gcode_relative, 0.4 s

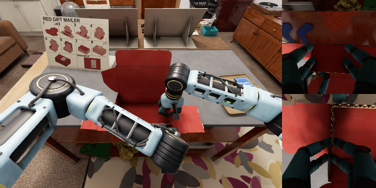R 450 -126 832, 11 -7 -99, -1 100 -7, 0, tips 19 0 127, 19 14 128, -19 7 125, -19 -7 125. L 344 -74 831, 54 -5 -84, 3 100 -4, 62, tips 19 39 131, 19 -39 131, -19 -39 131, -19 39 131. Base. Head 0 49. Camera 132 -1 1311, 66 0 -75, 0 -100 0

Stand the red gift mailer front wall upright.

T1 G91 G1 X0.3 Y-0.1 Z-5.6
T1 M100 (thumb) 0.0 13.3 -13.4
T2 G91 G1 X-7.8 Y18.5 Z1.0 A-2.7 B4.0 C-0.6 S62.1
